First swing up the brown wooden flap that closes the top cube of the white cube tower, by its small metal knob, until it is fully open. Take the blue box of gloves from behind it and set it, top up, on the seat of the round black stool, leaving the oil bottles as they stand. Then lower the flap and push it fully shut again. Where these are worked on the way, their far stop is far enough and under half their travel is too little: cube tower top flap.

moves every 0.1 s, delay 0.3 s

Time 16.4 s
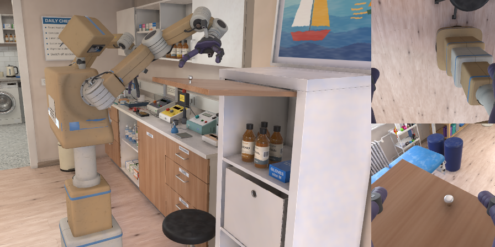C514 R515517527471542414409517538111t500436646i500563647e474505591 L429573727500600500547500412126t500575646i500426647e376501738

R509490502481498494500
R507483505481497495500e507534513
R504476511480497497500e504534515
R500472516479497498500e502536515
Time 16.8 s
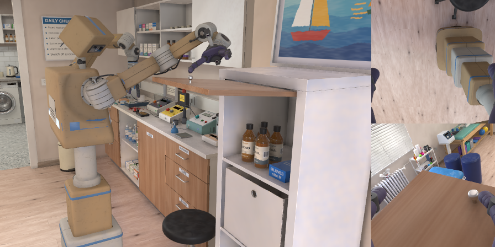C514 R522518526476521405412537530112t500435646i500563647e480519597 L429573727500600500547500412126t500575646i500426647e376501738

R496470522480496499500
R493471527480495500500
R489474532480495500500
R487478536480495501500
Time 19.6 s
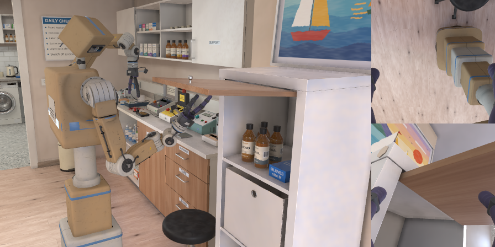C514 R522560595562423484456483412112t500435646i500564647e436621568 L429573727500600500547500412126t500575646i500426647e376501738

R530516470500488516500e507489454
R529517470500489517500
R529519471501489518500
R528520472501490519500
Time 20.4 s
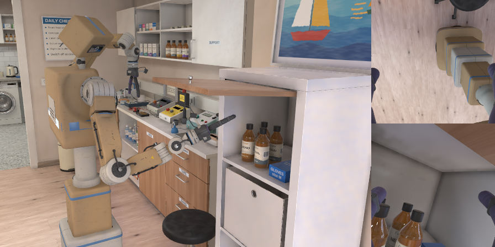C514 R547576572590459511499474404112t500435646i500564647e439613533 L429573726500600500547500412126t500575646i500426647e376501738

R523525471502492519500
R521525471502493519500
R517524472501494520500e513465475
R513524472501494520500e514465479
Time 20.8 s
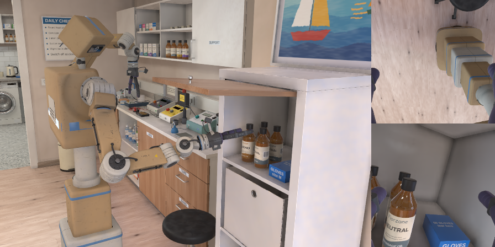C514 R559587560596483521517479404112t500435646i500564647e442603518 L429573726500600500547500412126t500575646i500426647e376501738

R510523472502494520500e514466483
R508522473502495519500
R505517478501496516500
R503511484501497512500
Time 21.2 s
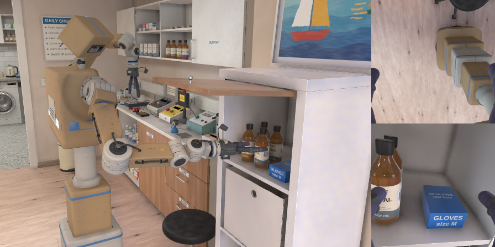C514 R567599548595508530531487406112t500435646i500564647e447589508 L429573726500600500547500412126t500575646i500426647e376501738

R500504491
R498500497500500503500
hold
R498498501
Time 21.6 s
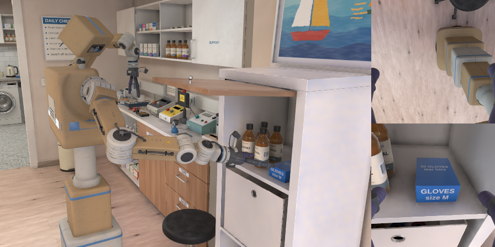C514 R570607539589528536538498408112t500435646i500564647e452580504 L429573726500600500547500412126t500575646i500426647e376501738

R499499501t500502500
R505502500499500501500t500506501i500494501
R511505500499499503500t500501500i500501500
R518507502499499504500t500503501i500495501
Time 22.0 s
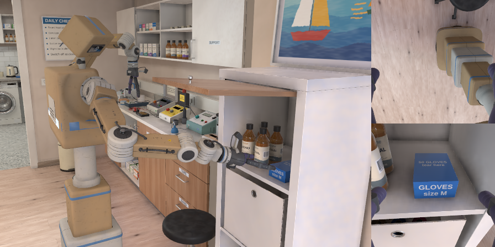C514 R570608538588530536538499408112t500435646i500564647e452579504 L429573726500600500547500412126t500575646i500426647e376501738

R523509505499500504500t500498499i500502499
R525509509
R525509513499500501500
R523508514t500499500
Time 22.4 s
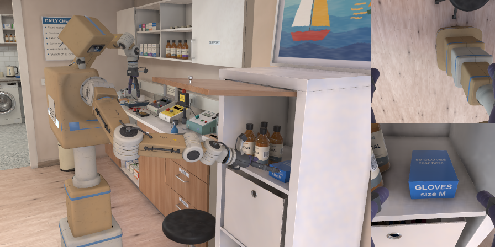C514 R574611538587533537539500408107t500438647i500562647e458578507 L429573726500600500547500412126t500575646i500426647e376501738

R522508514
R522508514
R520508513 L498499500
R515505510
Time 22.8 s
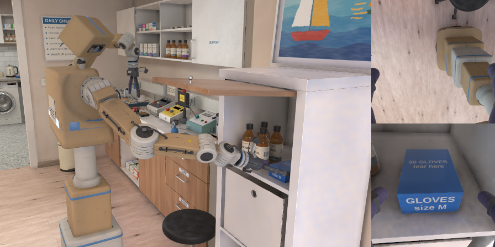C514 R585615542586536537539500408109t500437646i500563647e469580517 L429573726500600500547500412126t500575646i500426647e376501738

R510503508
R505500505
R500498502
hold
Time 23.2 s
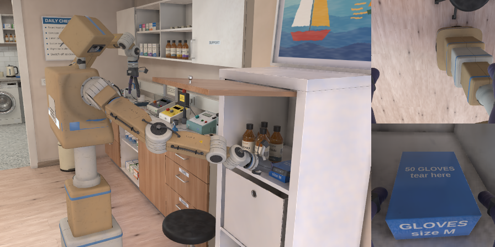C514 R594619547586536537540500408110t500437646i500563647e479579529 L429573726500600500547500412126t500575646i500426647e376501738

hold
hold
hold
R496497502
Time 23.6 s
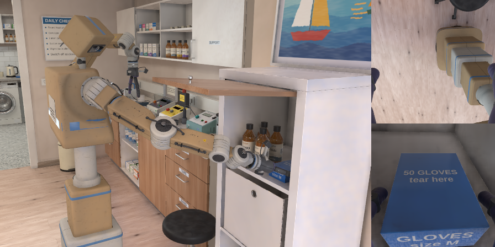C514 R596620548586536537539499408110t500437646i500563647e482578532 L429572726500600500547500412126t500575646i500426647e376501738

R495496502
hold
hold
hold
Rt500504500i500496500
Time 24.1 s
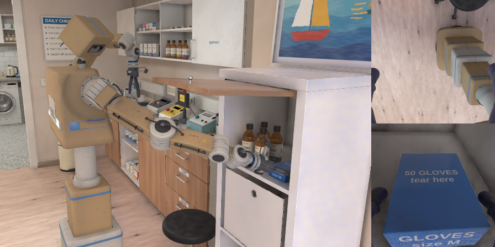C514 R596620549586536536539500408110t500437646i500563647e481579532 L429573726500600500547500412126t500575646i500426647e376501738

Rt500513500i500488500
Ri500488500
Ri500488500
Rt500504500i500488500
Rt500503500i500495500
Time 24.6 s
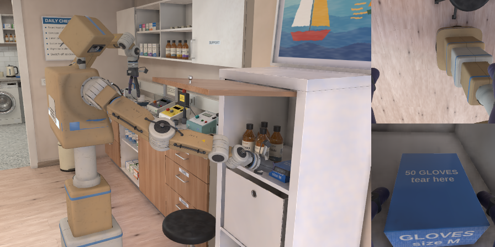C514 R596620549586536537539499408101t500441646i500559647e481579531 L429572726500600500547500412126t500575646i500426647e376501738

Rt500497500
Rt500505501i500484500
Rt500515500i500471496
Rt500521499i500467494
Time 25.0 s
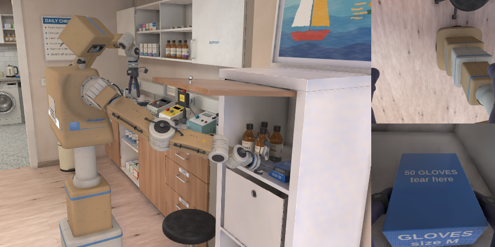C514 R596619548586536537539500408083t500449646i500548646e481579531 L429572726500600500547500412126t500575646i500426647e376501738

Rt500522499i500470495
Rt500528496i500465492
hold
hold
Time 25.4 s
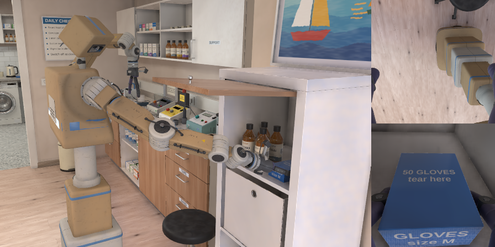C514 R596619548586536537539500408079t500448647i500544647e481579531 L429572726500600500547500412126t500575646i500426647e376501738

Rt500525497
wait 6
R496495500
R494491499
R491485497
R486481496
R477483494500500499500
R468489493500499499500
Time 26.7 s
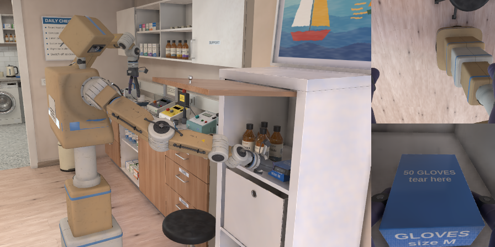C514 R595618548586536536539499408078t500450646i500544646e480579530 L429573726500600500547500412126t500575646i500426647e376501738

R458495491500497499500e465499463
R450498491500496499500
R444498495500494499500e456495465
R442498498500492499500e455499472
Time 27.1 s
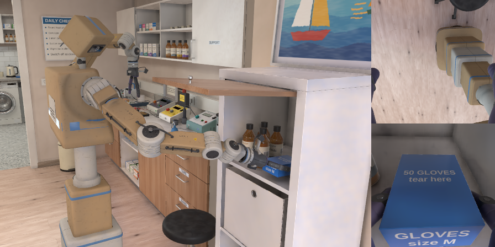C514 R588613546586536536539499408078t500450646i500544646e471581519 L429572726500600500547500412126t500575646i500426647e376501738

R445497508500491499500
R447498519500491500500
R452501529501492500500
R454505535501493500500
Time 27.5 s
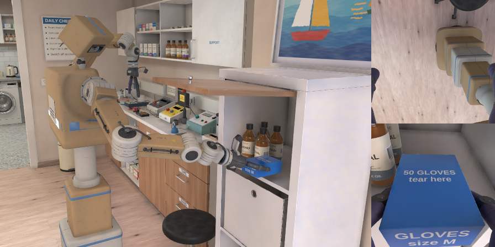C514 R567613543584535542546498411078t500450646i500544646e453579504 L429572726500600500547500412126t500575646i500426647e376501738

R457509538500494500500e477512500
R458512540500495500500e480512502
R461513541500496500500e483515506
R464513543500497500500e486519510
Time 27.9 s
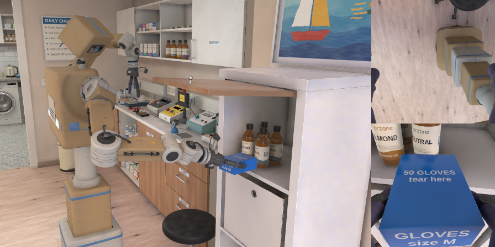C514 R547614553579535551555499416078t500450646i500544646e438582501 L429573726500600500547500412126t500575646i500426647e376501738

R467514545501497500500e489521513
R469516546501497500500
R470516547500496500500
R470516548
